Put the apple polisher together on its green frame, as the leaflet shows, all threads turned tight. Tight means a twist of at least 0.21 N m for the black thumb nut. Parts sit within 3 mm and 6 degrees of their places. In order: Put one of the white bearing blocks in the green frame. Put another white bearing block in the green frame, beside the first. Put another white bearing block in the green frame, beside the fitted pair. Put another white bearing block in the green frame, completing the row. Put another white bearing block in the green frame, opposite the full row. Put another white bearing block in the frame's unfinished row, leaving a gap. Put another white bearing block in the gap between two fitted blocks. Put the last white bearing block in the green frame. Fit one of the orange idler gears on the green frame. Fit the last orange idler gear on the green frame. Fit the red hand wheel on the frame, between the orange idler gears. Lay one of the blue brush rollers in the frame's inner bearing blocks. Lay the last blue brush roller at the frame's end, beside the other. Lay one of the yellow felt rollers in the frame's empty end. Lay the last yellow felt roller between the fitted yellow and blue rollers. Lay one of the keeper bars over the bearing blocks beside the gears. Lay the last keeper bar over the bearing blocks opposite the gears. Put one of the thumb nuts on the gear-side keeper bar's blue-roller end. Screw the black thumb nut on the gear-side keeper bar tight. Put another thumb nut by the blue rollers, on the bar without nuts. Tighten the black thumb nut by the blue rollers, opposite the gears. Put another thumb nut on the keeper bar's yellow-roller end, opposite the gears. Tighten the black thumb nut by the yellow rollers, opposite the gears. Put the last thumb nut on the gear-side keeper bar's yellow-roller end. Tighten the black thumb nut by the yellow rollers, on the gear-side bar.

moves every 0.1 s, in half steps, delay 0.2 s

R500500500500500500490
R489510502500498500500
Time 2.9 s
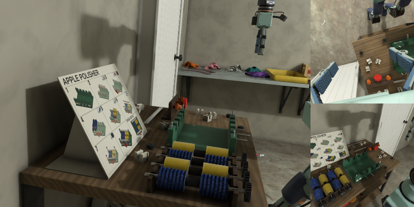C514 R623518603500600500478500403138e652432523

R471524504500494500474
R450548507500488500500
R434572510500486500460
R427588511500484500462
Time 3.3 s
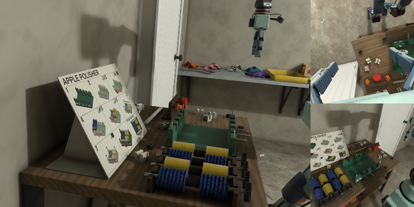C514 R617524604500600500482500402134e648433525

R426596513501484501460
R427596511501484501471
R429598510501484501470
R430596511501484501500
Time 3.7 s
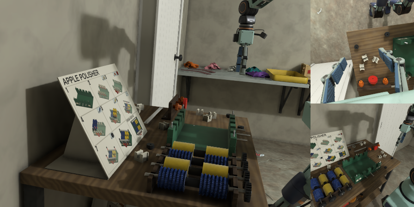C514 R601544607501600499494499400081e635439534

R430598511501484501481
R433598512501484501500
R441596509501486501491
R456584507501490501500
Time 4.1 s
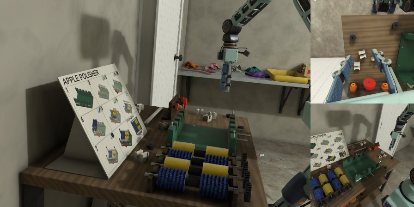C514 R586565609501600499506499400054e621449544

R473566505
R487540503503498503500
hold
hold
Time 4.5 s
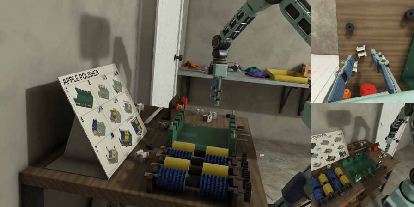C514 R579580610501600499511499401051e614457550

hold
hold
R500528500500504500500
R500554500500508500500
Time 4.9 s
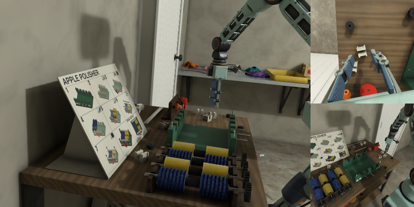C514 R579580610500600500511500401051e614457550

R500562500499506499500
R501548501
R500528503
hold
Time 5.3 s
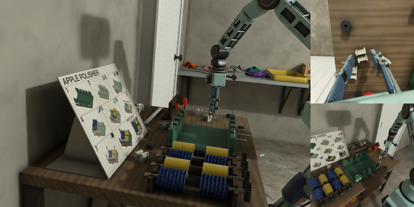C514 R579592610501600499507499400051e610462554

hold
R500498500500502500470
hold
hold
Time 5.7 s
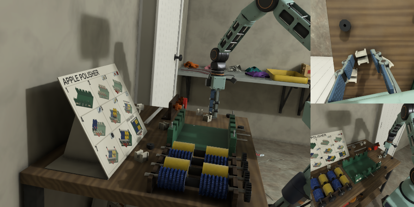C514 R579593610501600499507499400050e610463554

hold
hold
hold
hold
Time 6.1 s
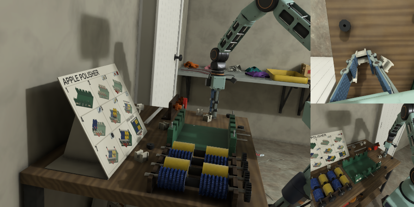C514 R579593610501600499507499400029e610463554

hold
R500476500500496500500
R500450497500492500500
R501422489500480500500e523458466
R500412473500468500500
R499420436500462500500
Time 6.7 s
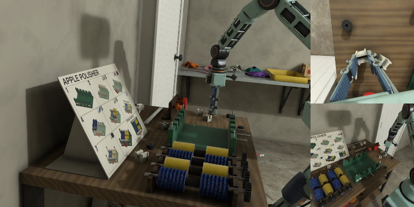C514 R579586610500600500511500401029e613458550

R500442401500460500500
R500462382500460497500
R500472380499460499500
R500478380499462499500
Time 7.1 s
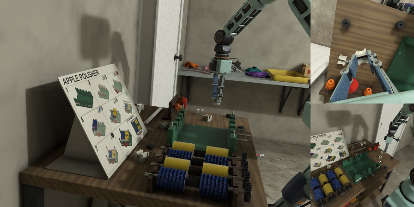C514 R579570594500600501539501408029e623445537

R500480377499464499500
R500482374499466499500
R500484374497466500500
R500486377497464500500
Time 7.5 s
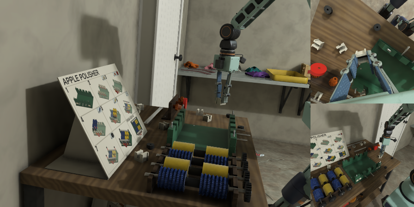C514 R579565567500600501564501423029e632437524

R500486377499464499500
R500490374499464499500
R500498377497462500500
R500512382497458500500
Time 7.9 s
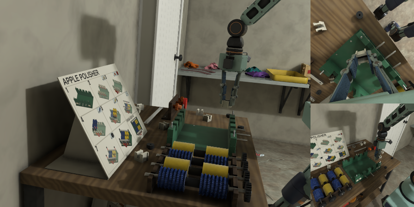C514 R579562540500600502582501443029e641433515

R501526392497458500500
R500540425499464499500
R499544460499474499500
R498528486497488500500
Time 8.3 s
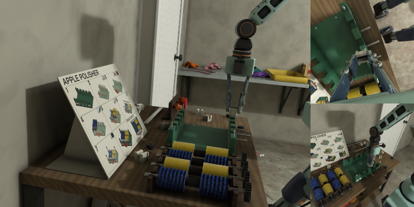C514 R580566516500600501595500470029e640433511

hold
hold
hold
R498508504
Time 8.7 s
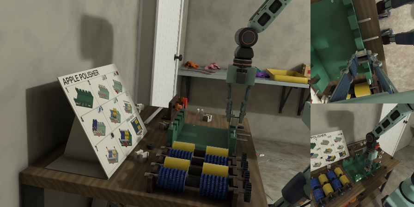C514 R579570513500600500598500478029e637434511

R498516504
R497526503
R499532501
R500538500
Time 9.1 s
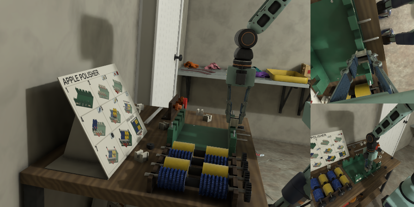C514 R579573514500600500598500478029e634435512

R500534500
R500520500
hold
hold
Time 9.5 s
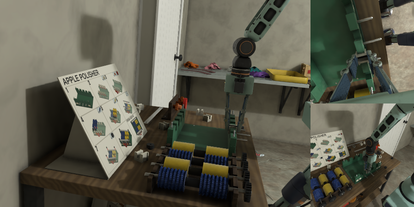C514 R579580514501600500598499478029e628437512

R501502501500500500513
hold
hold
hold
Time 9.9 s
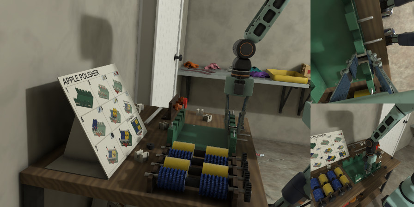C514 R579580514500600500598500478032e628437512

R499494499
R499474499
R497450500
R485430508501504499500
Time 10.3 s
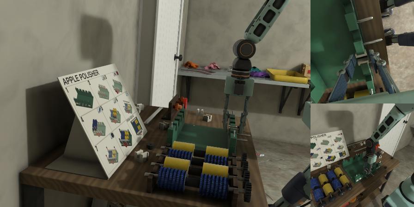C514 R579579514500600500598500478042e630436512

R465422518502508496500
R428440537503516495500
R399466552506524495500
R385482560506526495500e412534506
